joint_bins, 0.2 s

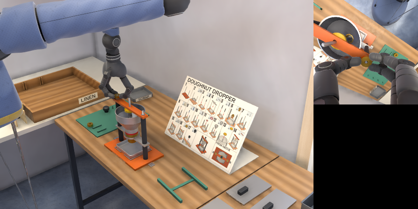R joints 99 30 -114 120 -71 -4 66, 613 -95 243, 1 -2 -100, -39 92 -2, 17, tips 0 -22 158, 15 17 159, -15 17 159. Torso joints 888. Base. Camera -269 -1366 1036, 58 66 -48, 74 -67 -3

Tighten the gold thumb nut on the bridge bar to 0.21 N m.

124 129 132 127 125 129 200 3 128 128 128 128 128 128 128 128 128 129 128 128 128
